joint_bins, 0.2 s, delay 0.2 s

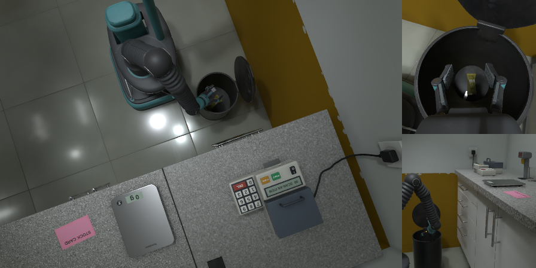R joints -27 32 129 79 51 25, 366 354 352, -29 71 -64, 93 37 0, 68. Torso joints 57. Camera 634 150 1733, -5 3 -100, 34 94 1

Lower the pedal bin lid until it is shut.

128 122 127 121 128 129 181 128
